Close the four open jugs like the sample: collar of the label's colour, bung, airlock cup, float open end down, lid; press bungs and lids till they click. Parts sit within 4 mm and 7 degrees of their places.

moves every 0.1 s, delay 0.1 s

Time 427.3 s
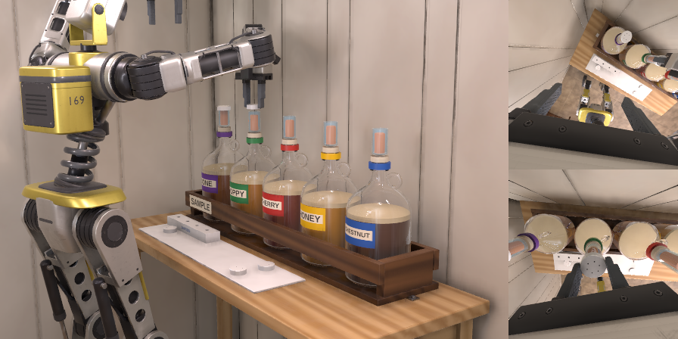C511 R500550765500600500577500436044e503505693 L431485791500600500576500435110e368458771

R501511500
R501511500
R500511500
R500513500
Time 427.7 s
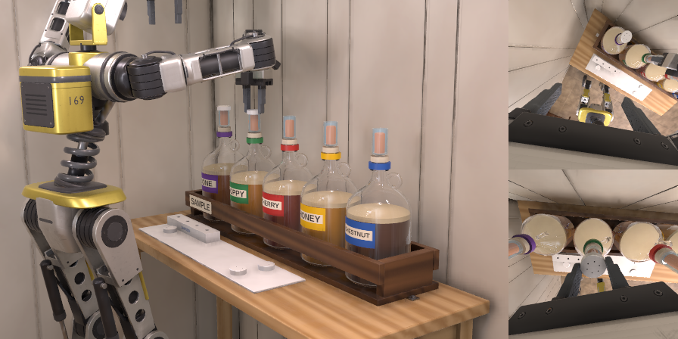C511 R501553765500600500577500436044e504507693 L431485791500600500576500435110e368458771

R500516499e501502500
R500516500e501503499
hold
hold
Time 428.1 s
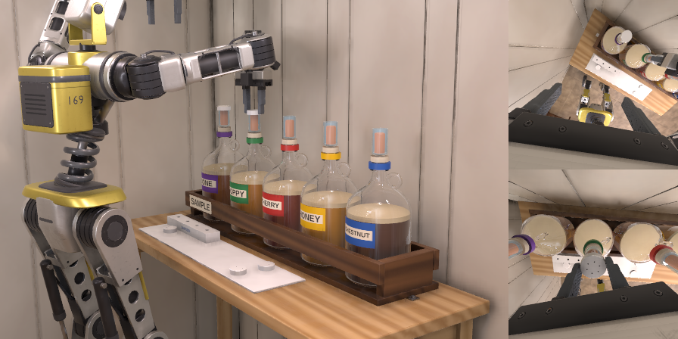C511 R501554765501600501577500436044e504506693 L430485790500600500576500435110e368458772

R500507500
R500501500499500501514
R500500500
hold
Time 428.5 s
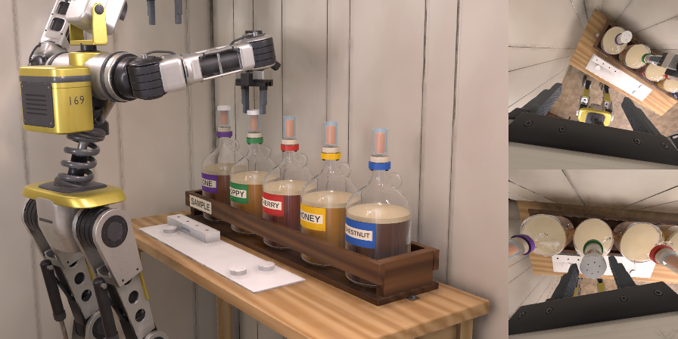C511 R501554765500600500577500436058e504507693 L431485791500600500576500435110e368458771

hold
R500498499
R499491498
R494485495
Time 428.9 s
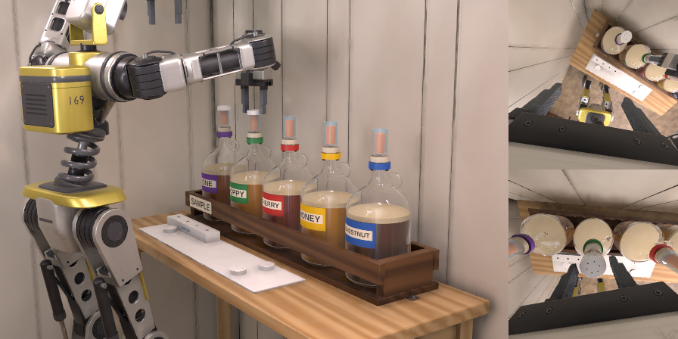C511 R501553764500600500577500436058e504507693 L431485791500600500576500435110e368458771

R481489486500501500500
R468498478
R461512479499502500500e505500486
R458525485499502500500
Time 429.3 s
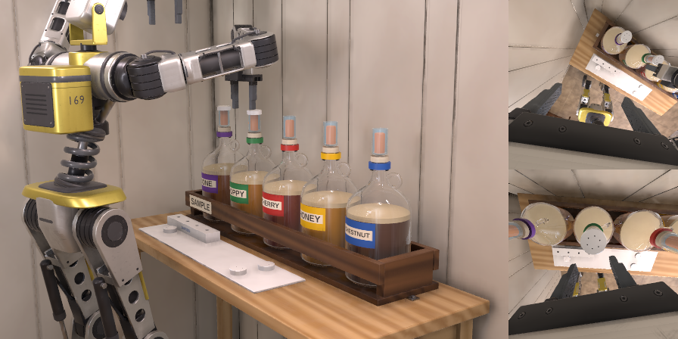C511 R491550758500600501576500435058e505505688 L431485791500600500576500435110e368458771

R459534492500502500500
R462539498500502500500
R465542502500503501500
R467543504500503501500
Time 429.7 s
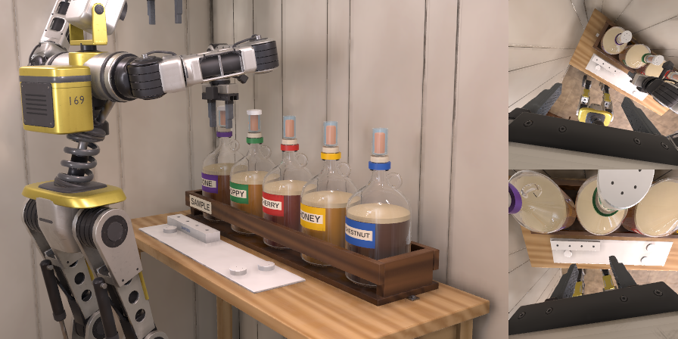C511 R472568755500600500573500432058e505511691 L431485791500600500576500435110e368458771

R469544505500503500500e493517520
R470545507500503500500e490519523
R471545508500502501500e488523524
R473545509500502501500e486524523
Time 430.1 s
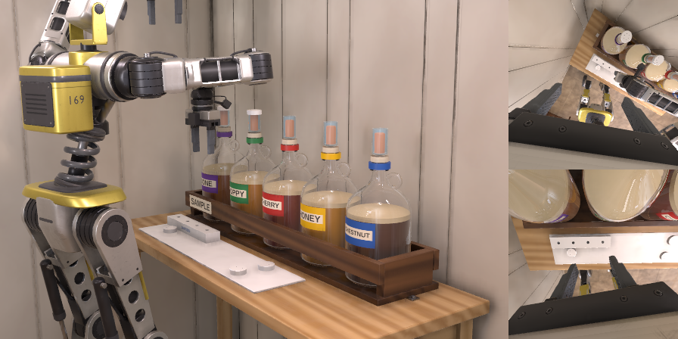C511 R460585758500600500570500429058e502517699 L431485791500600500576500435110e368458771

R474545509500503500500
R474546509501503500500
R475547510501503500500
R476547511500503500500
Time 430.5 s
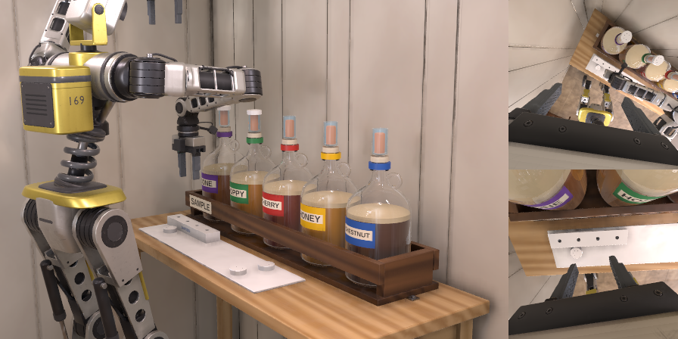C511 R448605762500600500568500426058e495529709 L431485791500600500576500435110e368458771

R476547511500503500500e475528518
R477547510501502500500e474528515
R479545510501502500500e473527513
R481542509501502500500
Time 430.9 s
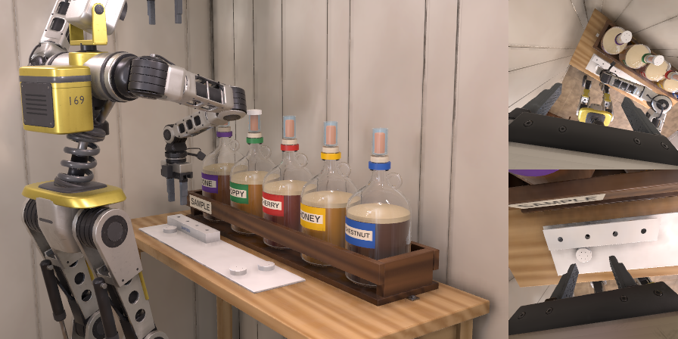C511 R438626766500600499565500424058e484542717 L431485791500600500576500435110e368458771

R485533508501502500500
R489523505
R495512503
R498504501500500500500
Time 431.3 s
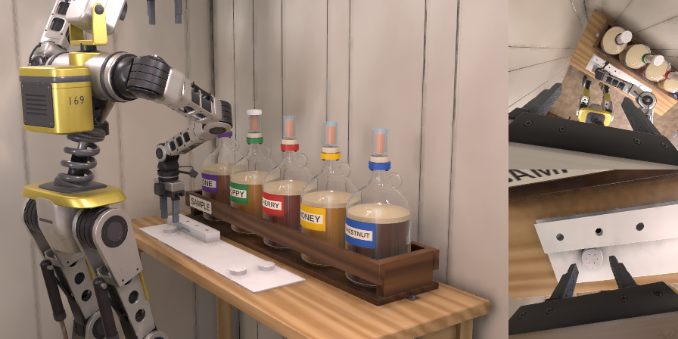C511 R432639769500600500563500422058e474551720 L431485791500600500576500435110e368458771

hold
hold
R501510500
R501519500
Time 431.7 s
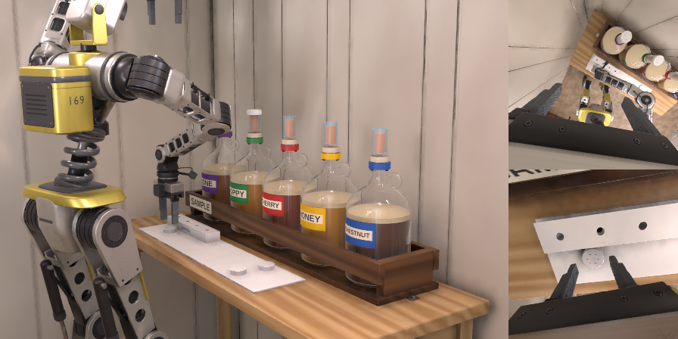C511 R432640770500600500563500422058e473552720 L431485791500600500576500435110e368458771

R500518500
R499512501
R500506500
hold
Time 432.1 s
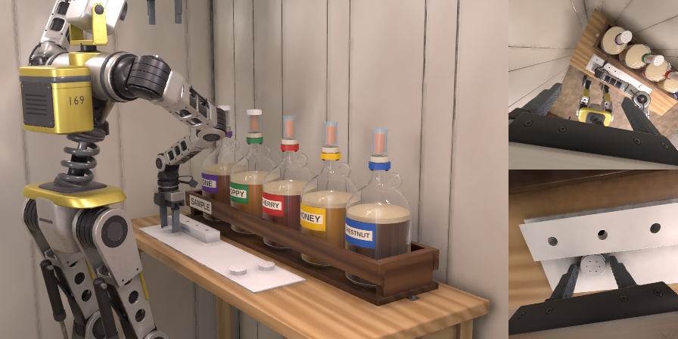C511 R432647770500600500563500422058e470556720 L431485791500600500576500435110e368458771

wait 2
R500500501500500500477
hold
R500500500
hold
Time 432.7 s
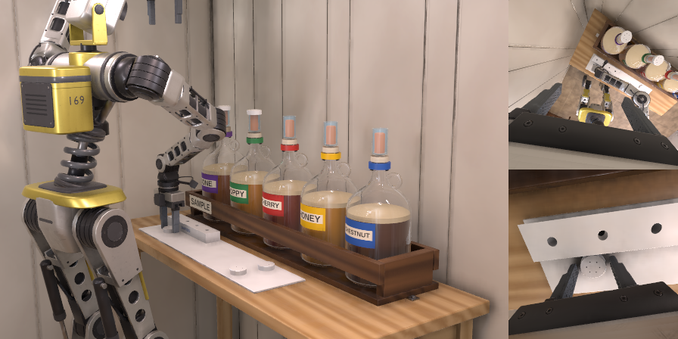C511 R432647770500600500563500422058e470557720 L431485791500600500576500435110e368458771

hold
hold
hold
hold
R501494500
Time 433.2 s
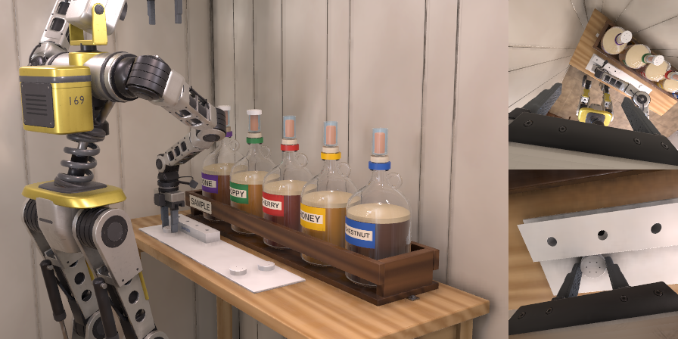C511 R432647770500600500563500422044e470557720 L431485791500600500576500435110e368458771

R502484499e509488501
R506473497e517481500
R513462494e525477496
R518455492e530472492
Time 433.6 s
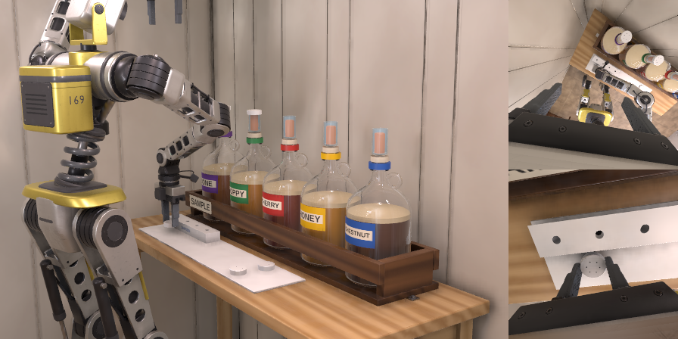C511 R433640769500600500563500422044e474552720 L431485791500600500576500435110e368458771

R521451491e530469490
R522450491e529468487
R524451490e527470484
R525452489e525469482
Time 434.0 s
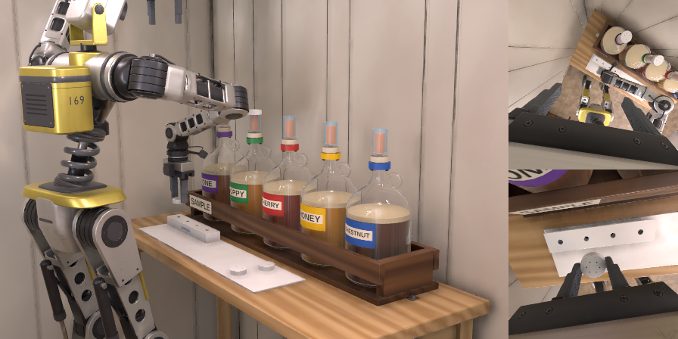C511 R442620765500600501563500422044e487539715 L431485791500600500576500435110e368458771

R527452488
R528453488
R529454488
R530455487
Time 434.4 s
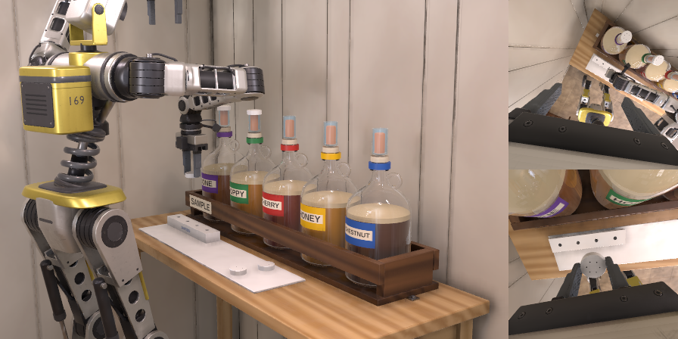C511 R453598760500600500563500422044e498526706 L431485791500600500576500435110e368458771

R532456486
R533458485e514477470
R534459485e511476470
R535460485
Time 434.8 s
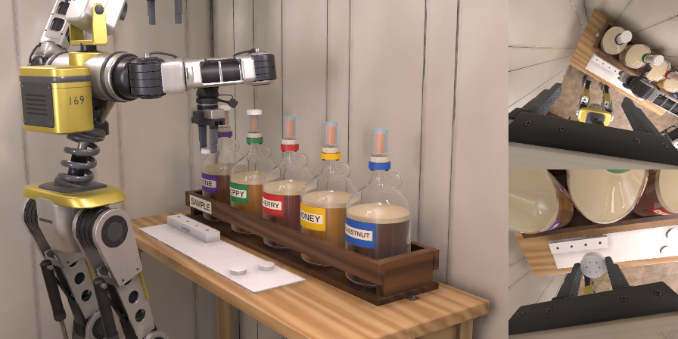C511 R467579754500600500563500422044e505516693 L431485791500600500576500435110e368458772

R536462484
R538463483
R540465482
R541468481
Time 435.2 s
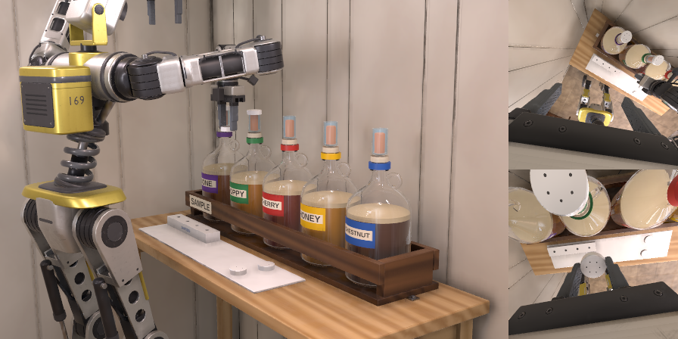C511 R483562747500600500563500422044e509509679 L431485791500600500576500435110e368458771

R542472480
R545475479
R547480478e500494476
R546488477
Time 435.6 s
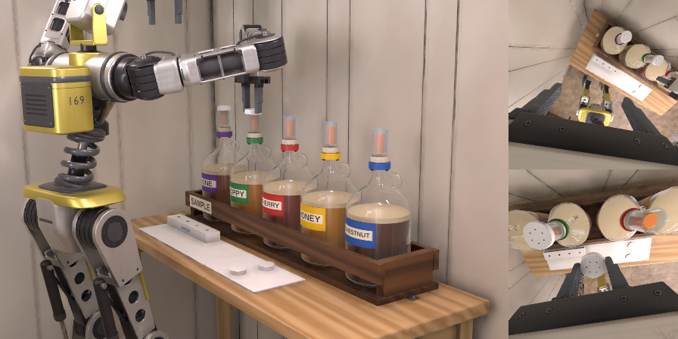C511 R502549738499600500563500422044e510507667 L431485791500600500576500435110e368458771

R545496477
R539503480
R529508484
R517508490
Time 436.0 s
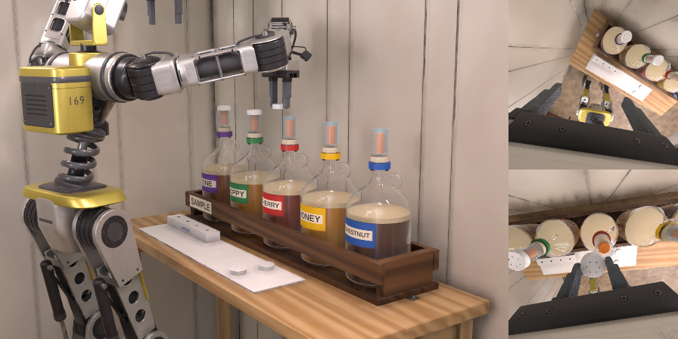C511 R521546728499600500563500422044e510507659 L431485791500600500576500435110e368458771

hold
R501501500
hold
hold
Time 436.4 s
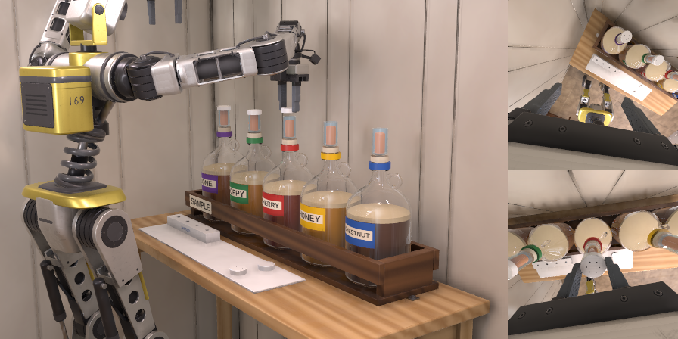C511 R525548725500600500563500422044e510508657 L431485791500600500576500435110e368458771

hold
R500504501
R500508501
R500511500
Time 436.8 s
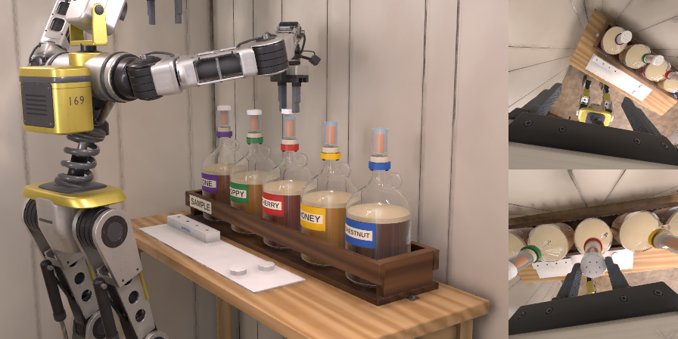C511 R525550726500600500563500422044e510509657 L431485791500600500576500435110e368458771

R500511500
R500511500
R500510500
R500512499
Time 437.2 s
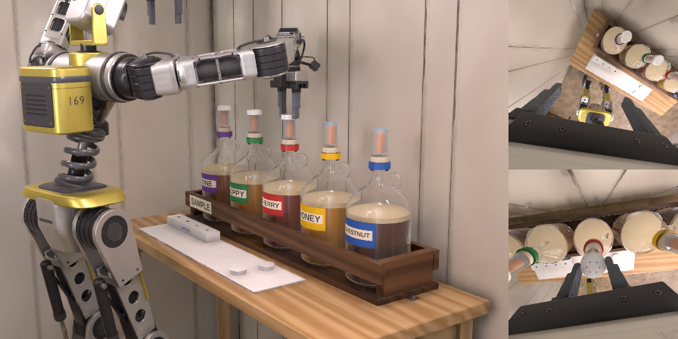C511 R525553726500600500563500422044e510510656 L431485791500600500576500435110e368458771

R501515499
R500515499
R500515499
hold
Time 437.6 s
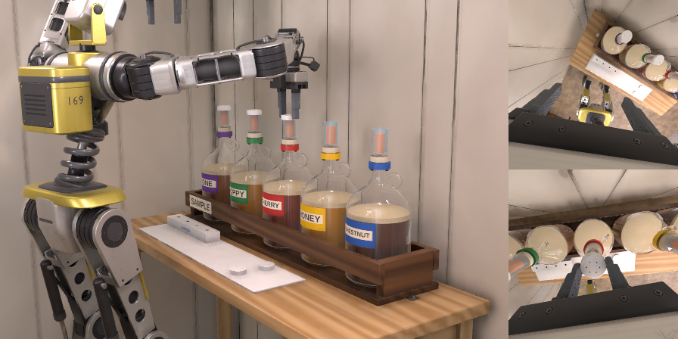C511 R525553726501600501562500422044e510511656 L430485791500600500576500435110e368458771

hold
R500507499
R500501500499500501514
R500500500499500501500
hold
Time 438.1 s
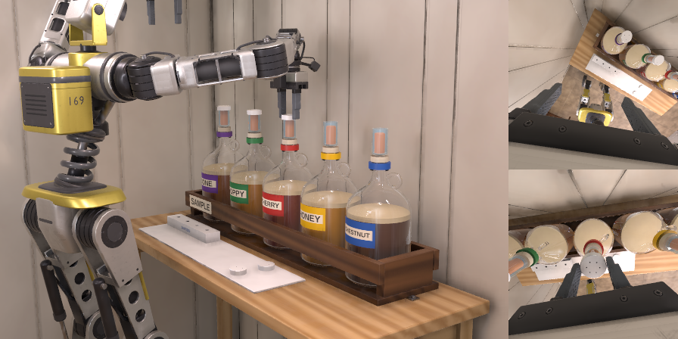C511 R526554726501600500562500422058e510511656 L431485791500600500576500435110e368459771

hold
R499498500
R498492498
R494486495e498491494
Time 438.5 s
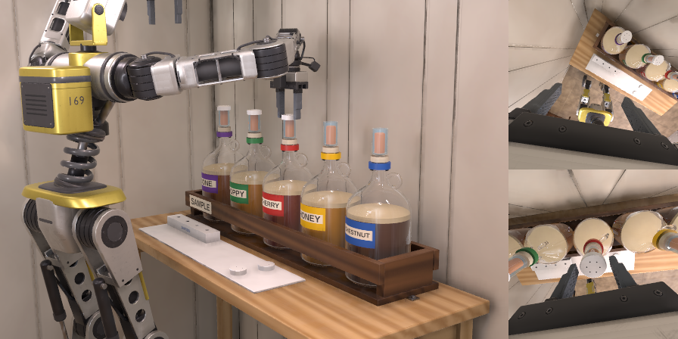C511 R525553726500600500562500422058e510511656 L431485791500600500576500435110e368458771

R482491485500501500500e497494483
R471501476500502500500e497505474
R467517472500502500500e496512470
R468529473500503500500e494512469
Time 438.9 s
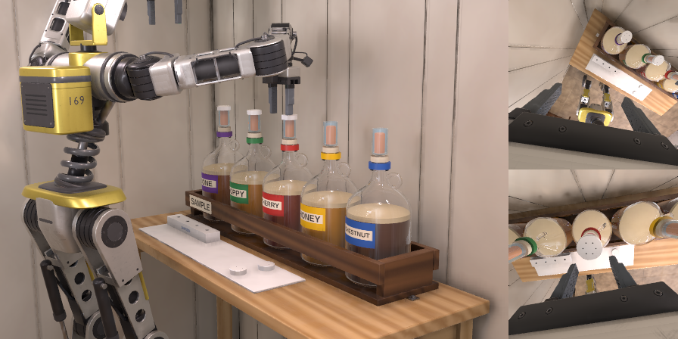C511 R518550720500600500561500421058e509510649 L431485791500600500576500435110e368458771

R472538475500504501500
R476543478499504501500
R480545480499504501500
R482546482500504500500
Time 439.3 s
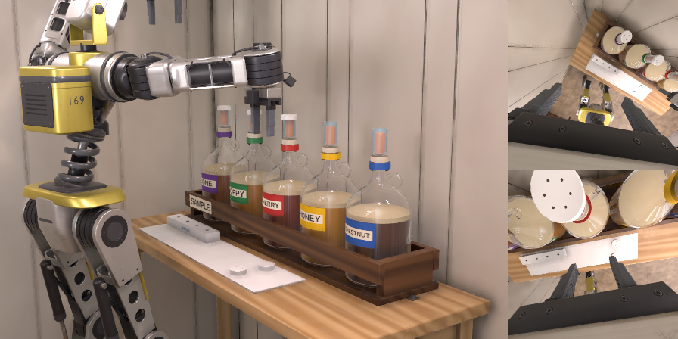C511 R505566709500600500557500418058e506516637 L431485791500600500576500435110e368458771

R484547482500504500500
R486548482500504500500
R488548481500504501500
R488548481501504501500
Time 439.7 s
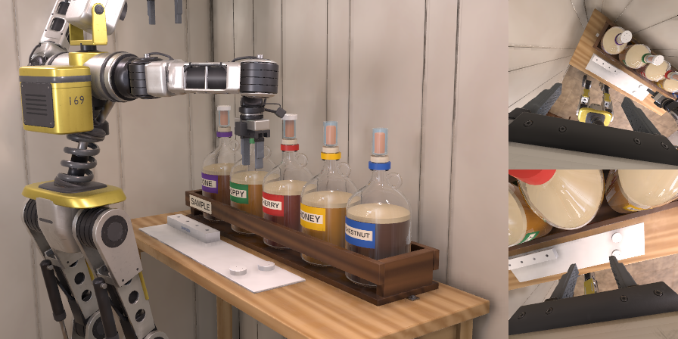C511 R498586701500600499552499415058e504521630 L431485791500600500576500435110e368458771

R489547480501504500500
R490547479500504500500
R492547477500504500500
R493546475500505500500
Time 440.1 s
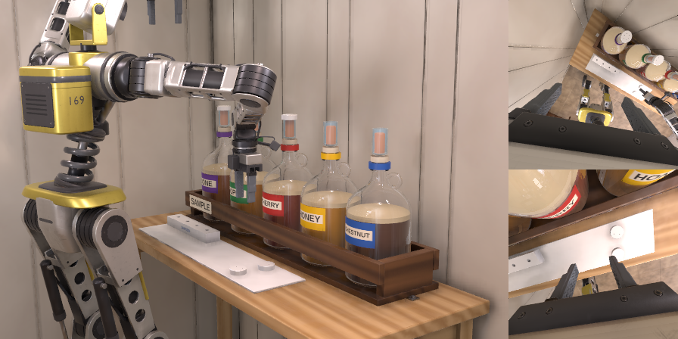C511 R494608692500600500547500412058e501525626 L431485791500600500576500435110e368458771

R493544473500504500500
R493542471500503500500
R495539469500504500500
R496534469500504500500
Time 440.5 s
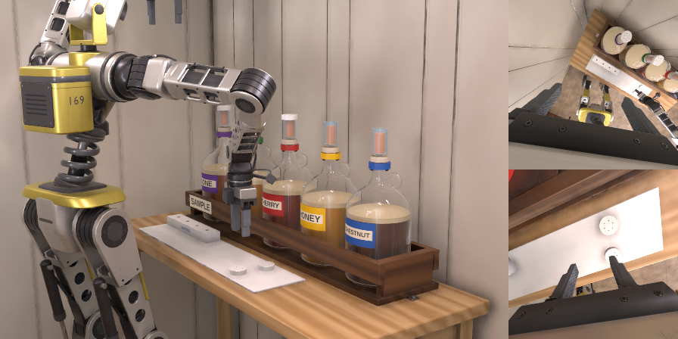C511 R490627680500600500541500409058e500528625 L431485791500600500576500435110e368458771

R497525473
R498516479500502499500
R499507489
R500502497
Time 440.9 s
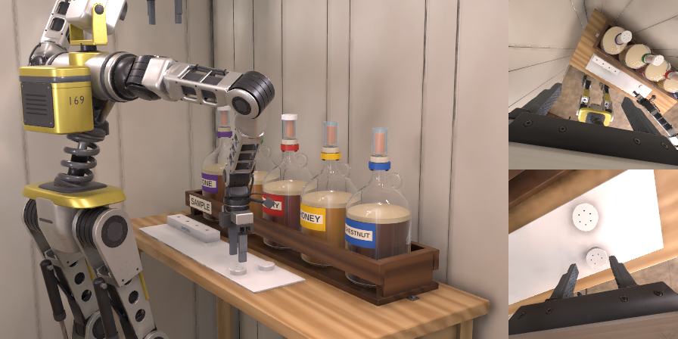C511 R489639669500600500537500407058e499529623 L431485791500600500576500435110e368458771

hold
R500500500
R500501500
R500510500
R500518500
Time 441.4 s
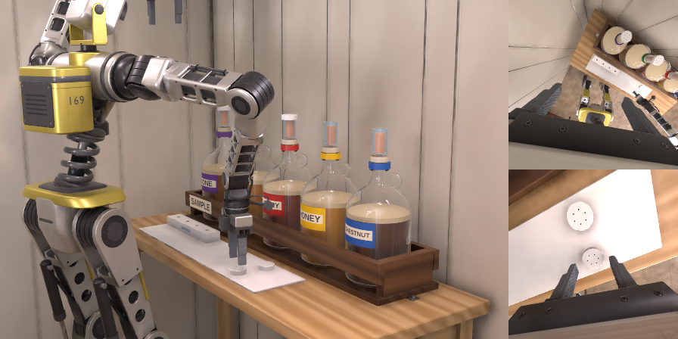C511 R489640668500600500537500407058e499529623 L431485791500600500576500435110e368458771

R500518500
R500512500
R500506500
hold
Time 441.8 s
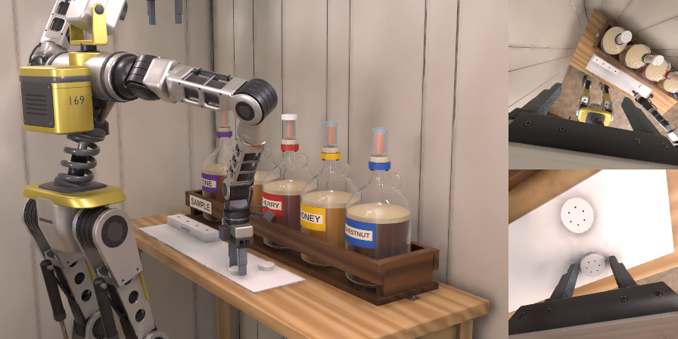C511 R489647668500600500537500407058e501533627 L431485791500600500576500435110e368458771

hold
hold
R500500500500500500477
hold
hold
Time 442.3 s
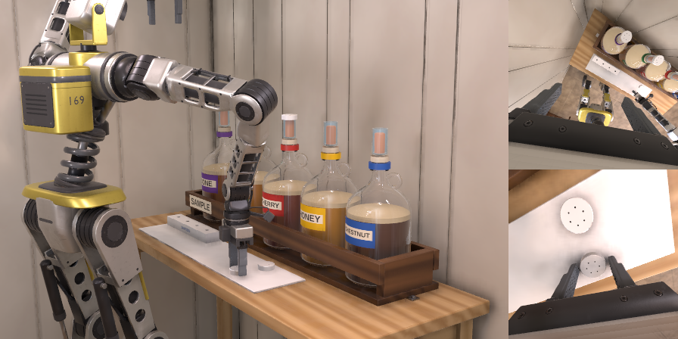C511 R489647668500600500537500407044e501534628 L431485791500600500576500435110e368458771

hold
R500495502
R500487505
R501479513
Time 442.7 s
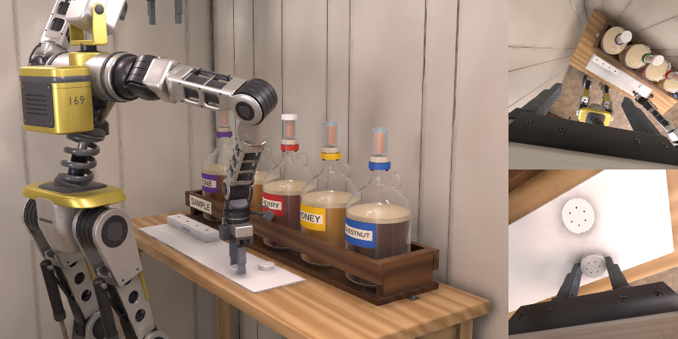C511 R489646668500600500537500407044e501533627 L431485791500600500576500435110e368458771

R502473525
R503468532
R504464534
R506460533e505491506
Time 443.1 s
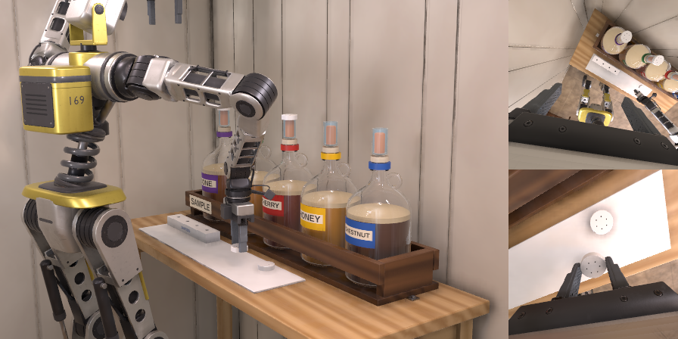C511 R490633680500600500537500407044e501530627 L431485791500600500576500435110e368458771

R507458530
R508457527
R510456523
R512454520
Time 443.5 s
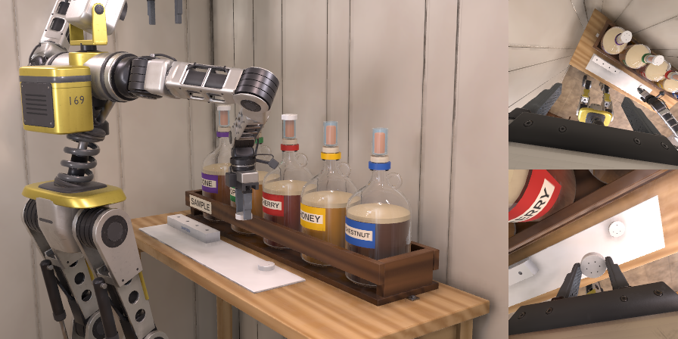C511 R494611693500600500537500407044e503526629 L431485791500600500576500435110e368458771

R513453518
R514453514
R516453511
R519453508
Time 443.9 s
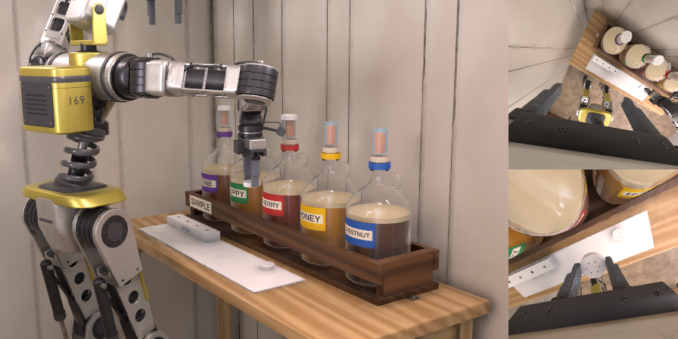C511 R499593699500600500537500407044e503523629 L431485791500600500576500435110e368458771

R521453505
R522453502
R524454499
R526456496
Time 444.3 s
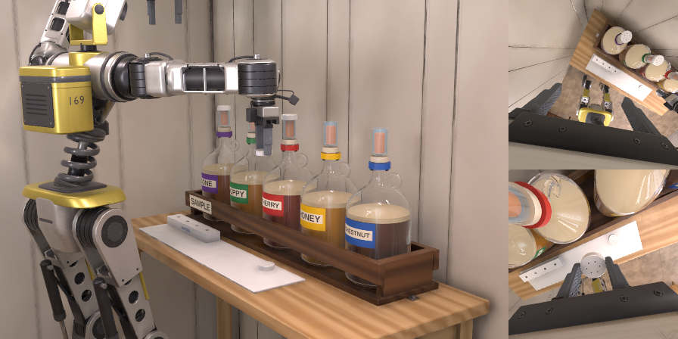C511 R508572701500600500537500407044e503520629 L431485791500600500576500435110e368458771

R528458493
R532461491e500490503
R535464488
R539470486
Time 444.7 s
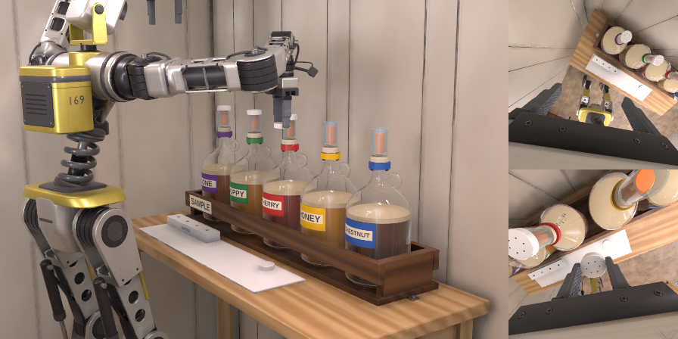C511 R521554697500600500537500407044e503517630 L431485791500600500576500435110e368458771

R542477484
R545487483
R545498484
R539506487
